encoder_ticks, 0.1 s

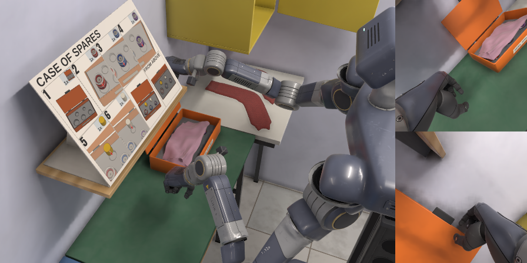R joints 34 58 -49 75 21 -50 23, 732 -244 250, 50 0 -87, 87 0 50, 12, tips 15 28 124, 15 66 125, 6 43 74, -10 40 66, -21 39 59. L joints 40 44 -72 106 26 -82 31, 500 97 117, 0 0 -100, -97 26 0, 12, tips 15 -28 124, 15 -66 125, 7 -44 74, -10 -40 66, -21 -39 59. Torso joints 591. Base. Camera 152 847 1132, 27 -69 -68, -93 -38 1
2432,2705,1492,2904,2287,1480,2310,12,15,28,124,15,66,125,6,43,74,-10,40,66,-21,39,59,2497,2548,1231,3253,2347,1114,2403,12,15,-28,124,15,-66,125,7,-44,74,-10,-40,66,-21,-39,59,591,0,0,2048

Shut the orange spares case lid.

2434,2704,1485,2903,2286,1484,2314,12,15,27,124,15,66,125,6,44,74,-10,40,65,-21,39,59,2498,2547,1230,3253,2347,1115,2402,11,15,-28,125,15,-66,125,7,-44,74,-10,-40,66,-21,-39,59,591,0,0,2048
